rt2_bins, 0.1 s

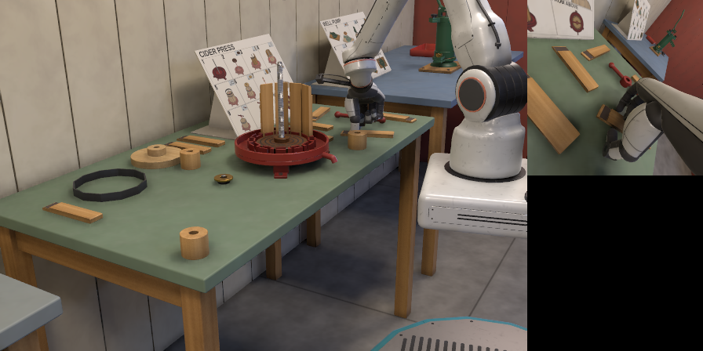R 429 -436 758, 0 -3 -100, 6 -100 3, 28, tips 23 32 154, 23 100 156, 9 62 105, -14 57 94, -30 56 85. Base. Camera 92 1375 1302, 32 -88 -34, -95 -32 -3

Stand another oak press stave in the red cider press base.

0 128 128 128 128 128 128 236 128 130 128 128 125 128 128 128 128 128 128 128 128 128 128 128 128 128
